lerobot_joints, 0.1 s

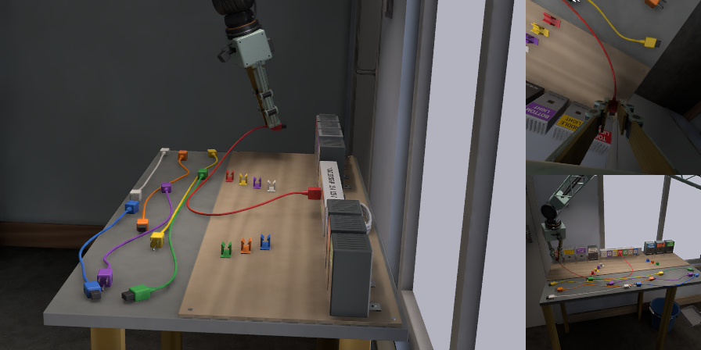R joints -59 64 64 -20 38 53, 657 891 922, 31 11 -94, -34 94 0, 21. Torso joints 222. Base. Camera 729 -1161 1330, -4 96 -27, 100 5 3
{"j1.pos": -58.6, "j2.pos": 63.8, "j3.pos": 64.4, "j4.pos": -19.6, "j5.pos": 38.2, "j6.pos": 52.6, "grip.pos": 12, "t1.pos": 222.2, "forward.pos": 0.0, "left.pos": 0.0, "turn_left.pos": 0.0}

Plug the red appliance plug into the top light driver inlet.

{"j1.pos": -59.0, "j2.pos": 66.7, "j3.pos": 58.2, "j4.pos": -22.1, "j5.pos": 43.5, "j6.pos": 63.1, "grip.pos": 0, "t1.pos": 222.3, "forward.pos": 0.1, "left.pos": -0.1, "turn_left.pos": 0.0}
